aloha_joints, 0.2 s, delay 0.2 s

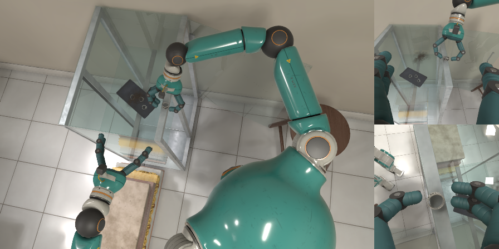R joints 125 50 -86 88 -49 63 -161, 502 48 309, -20 51 -83, 82 56 15, 38, tips 0 -28 130, 12 27 131, -12 27 131. L joints -37 88 84 139 -58 28 -102, 409 218 469, 63 -70 -32, -75 -66 -2, 126, tips 0 75 145, 12 -74 147, -12 -74 147. Torso joints 372. Camera 118 99 1292, 27 -8 -96, -56 -82 -9
[-0.653, 1.539, 1.469, 2.429, -1.018, 0.485, -1.786, 1.00, 0.000, 0.075, 0.145, 0.012, -0.074, 0.147, -0.012, -0.074, 0.147, 2.185, 0.870, -1.505, 1.530, -0.861, 1.107, -2.804, 0.30, 0.000, -0.028, 0.130, 0.012, 0.027, 0.131, -0.012, 0.027, 0.131, 0.372]

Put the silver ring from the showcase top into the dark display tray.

[-0.655, 1.540, 1.465, 2.429, -1.019, 0.481, -1.788, 1.00, 0.000, 0.075, 0.145, 0.012, -0.074, 0.147, -0.012, -0.074, 0.147, 2.173, 0.866, -1.515, 1.533, -0.868, 1.089, -2.809, 0.30, 0.000, -0.028, 0.130, 0.012, 0.027, 0.131, -0.012, 0.026, 0.131, 0.373]
